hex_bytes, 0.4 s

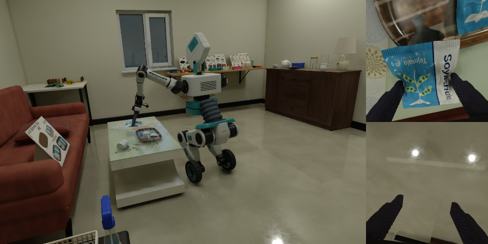R 281 547 2534, 60 80 -5, -15 17 97, 90. L -494 586 2010, -35 93 -6, 19 1 -98, 88. Base. Camera 685, -1 28 96, 100 5 0

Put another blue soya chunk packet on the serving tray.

8008008008008008004C0C6785576C78B80C6AB508800800800
